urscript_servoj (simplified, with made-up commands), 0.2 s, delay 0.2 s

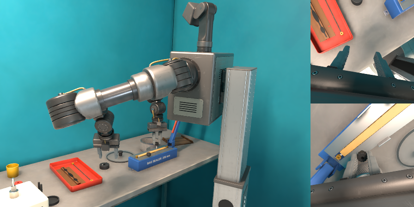R joints 82 38 -122 119 -60 -22 -149, 384 -269 105, 0 -1 -100, 71 71 0, 23. L joints 67 48 -93 127 -54 -27 -88, 414 178 169, 20 -39 -90, -89 -46 1, 59. Torso joints 838. Base. Camera -288 1141 656, 43 -88 -20, -89 -45 4
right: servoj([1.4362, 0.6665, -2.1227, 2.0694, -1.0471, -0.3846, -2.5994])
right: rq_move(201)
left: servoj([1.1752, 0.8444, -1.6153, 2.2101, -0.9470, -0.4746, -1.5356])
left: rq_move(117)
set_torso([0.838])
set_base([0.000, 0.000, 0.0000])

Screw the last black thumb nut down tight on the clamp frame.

right: servoj([1.4301, 0.6660, -2.1231, 2.0639, -1.0432, -0.3877, -2.6044])
right: rq_move(255)
set_base([0.000, 0.000, -0.0003])
